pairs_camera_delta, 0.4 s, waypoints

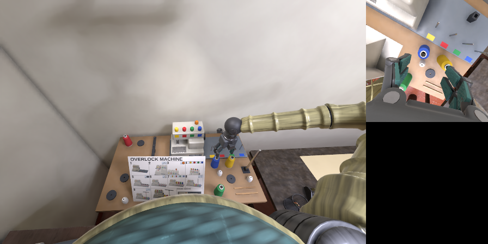R 246 179 828, 0 69 72, 97 -18 17, 81. Base. Head -13 46. Camera 922, 0 -70 -72

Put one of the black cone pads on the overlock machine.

position x=+62 y=+130 z=+29 rotation rx=+0.2 ry=-4.7 rz=-5.1 | base forward=+0 left=+0 turn_left=+0.0
